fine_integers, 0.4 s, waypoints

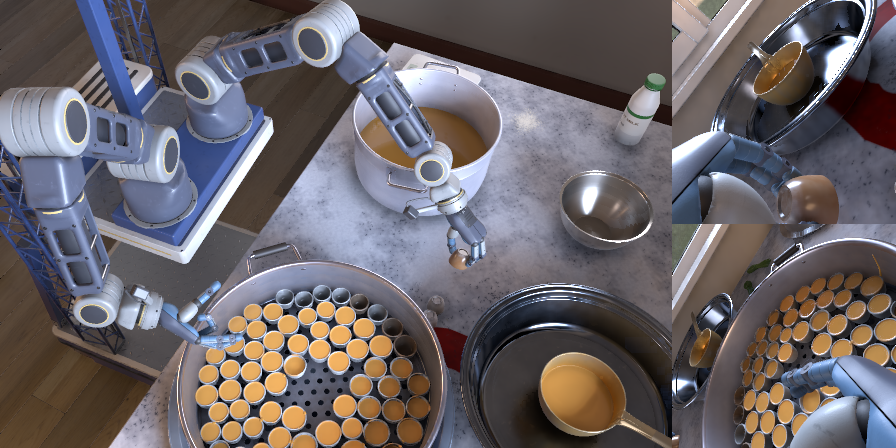R 502 -366 982, 63 77 -4, 60 -52 -60, 81, tips 13 -11 103, 20 89 104, 5 90 105, -9 34 56. L 858 -17 882, 4 -8 -100, -95 31 -6, 27, tips 13 -18 104, 20 -59 106, 5 -57 106, -9 -36 47. Camera 894 -789 1973, -23 55 -80, 93 38 -1
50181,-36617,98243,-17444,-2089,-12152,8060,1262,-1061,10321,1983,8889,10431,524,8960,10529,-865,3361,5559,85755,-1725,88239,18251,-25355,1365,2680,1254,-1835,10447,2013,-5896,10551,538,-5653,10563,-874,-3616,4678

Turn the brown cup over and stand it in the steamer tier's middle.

58220,-28212,97394,-15783,-215,-7434,8060,1251,-1032,10330,1989,8895,10429,479,8961,10529,-865,3362,5549,84232,817,92186,17968,-21244,2967,1235,1343,-2873,10244,1929,-5289,10409,532,-5206,10437,-872,-3600,4703
